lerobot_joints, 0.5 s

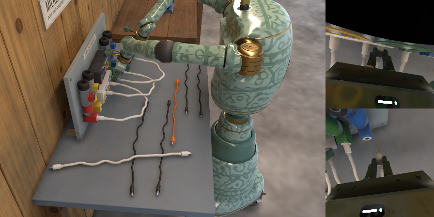R joints 109 35 -123 97 -126 62 -124, 577 -196 106, 42 -1 -91, -1 -100 0, 17. L joints 96 -6 -117 51 -114 66 -134, 635 -23 81, 41 -1 -91, -2 -100 1, 17. Torso joints 350. Base. Camera 310 1289 983, 5 -77 -64, -100 -7 1
{"right_j1.pos": 108.6, "right_j2.pos": 34.7, "right_j3.pos": -122.9, "right_j4.pos": 97.5, "right_j5.pos": -126.1, "right_j6.pos": 62.0, "right_j7.pos": -124.0, "right_grip.pos": 16, "left_j1.pos": 96.0, "left_j2.pos": -5.9, "left_j3.pos": -116.7, "left_j4.pos": 51.4, "left_j5.pos": -114.1, "left_j6.pos": 66.0, "left_j7.pos": -133.8, "left_grip.pos": 16, "t1.pos": 349.7, "forward.pos": 0.0, "left.pos": 0.0, "turn_left.pos": 0.0}

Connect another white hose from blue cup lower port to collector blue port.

{"right_j1.pos": 108.6, "right_j2.pos": 34.7, "right_j3.pos": -122.9, "right_j4.pos": 97.5, "right_j5.pos": -126.0, "right_j6.pos": 62.0, "right_j7.pos": -124.0, "right_grip.pos": 0, "left_j1.pos": 96.1, "left_j2.pos": -5.8, "left_j3.pos": -116.7, "left_j4.pos": 51.7, "left_j5.pos": -114.2, "left_j6.pos": 65.8, "left_j7.pos": -133.5, "left_grip.pos": 29, "t1.pos": 349.9, "forward.pos": -0.3, "left.pos": 0.1, "turn_left.pos": 0.0}
